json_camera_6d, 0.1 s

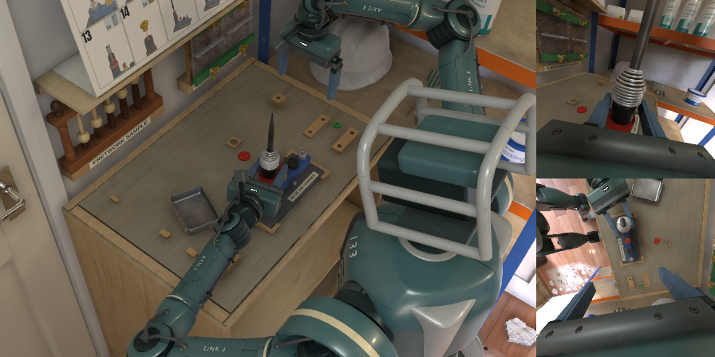R 79 -200 1327, -3 65 76, -80 -47 37, 110. L 8 -27 1439, 38 -64 67, 92 31 -22, 46. Base. Camera 2101, 4 -65 -76
{"right": {"position": [0.079, -0.200, 1.327], "rotation": [-0.598, 0.595, -0.536, -0.801, -0.470, 0.371], "gripper": 0.110}, "left": {"position": [0.008, -0.027, 1.439], "rotation": [0.066, -0.704, -0.708, 0.923, 0.312, -0.224], "gripper": 0.046}, "base": [0.000, 0.000, 0.000]}

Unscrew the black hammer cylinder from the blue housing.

{"right": {"position": [0.079, -0.200, 1.327], "rotation": [-0.598, 0.595, -0.537, -0.801, -0.470, 0.371], "gripper": 0.110}, "left": {"position": [0.008, -0.027, 1.438], "rotation": [0.091, -0.692, -0.716, 0.733, 0.534, -0.422], "gripper": 0.046}, "base": [0.000, 0.000, 0.000]}
